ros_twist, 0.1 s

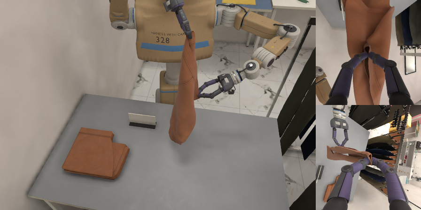R 434 34 692, 55 39 -74, 79 4 61, 0, tips 0 -3 146, 0 12 148. L 429 105 386, 17 -89 -42, 98 18 0, 0, tips 0 8 148, 0 -8 149. Base. Camera 1207 -50 1177, -67 -3 -74, -1 100 -4

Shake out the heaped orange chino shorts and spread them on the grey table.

right_twist: {linear: {x: 0.000, y: 0.000, z: 0.000}, angular: {x: 0.00, y: 0.00, z: 0.00}}
right_gripper: {position: 0.000}
right_thumb: {thumb_x: 0.000, thumb_y: 0.000, thumb_z: 0.000}
right_index: {index_x: 0.000, index_y: 0.000, index_z: 0.000}
left_twist: {linear: {x: 0.000, y: 0.000, z: 0.000}, angular: {x: 0.00, y: 0.00, z: 0.00}}
left_gripper: {position: 0.000}
left_thumb: {thumb_x: 0.000, thumb_y: -0.064, thumb_z: -0.056}
left_index: {index_x: 0.000, index_y: 0.083, index_z: -0.087}
cmd_vel: {linear: {x: 0.000, y: 0.000}, angular: {z: 0.00}}
